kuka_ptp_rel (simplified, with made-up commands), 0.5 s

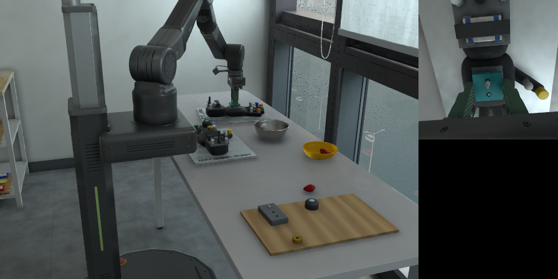R joints -52 68 61 0 51 60, 498 458 72, 0 0 -100, 13 99 0, 41. Torso joints 525. Base. Camera -165 -1411 637, 26 90 -35, 96 -28 0

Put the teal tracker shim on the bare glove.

PTP_REL {A1 -0.02, A2 1.00, A3 -0.46, A4 0.00, A5 -0.54, A6 0.02}
GRIP(1.3)
